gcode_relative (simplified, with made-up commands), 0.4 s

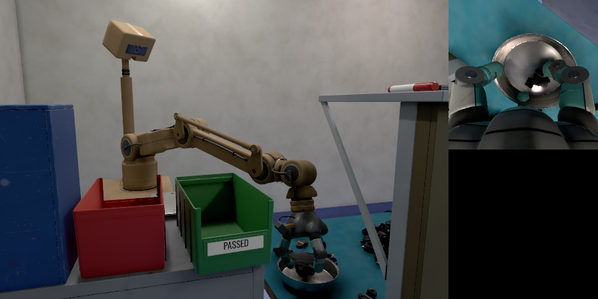R 448 -728 61, 0 -30 -95, 0 95 -30, 68, tips 0 -45 119, 38 22 119, -38 22 119. Camera 79 -1379 453, 23 96 -15, 97 -23 -1

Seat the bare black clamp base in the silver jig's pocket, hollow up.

G91 G1 X1.8 Y-2.2 Z-17.3 A0.0 B0.0 C0.0 S67.7
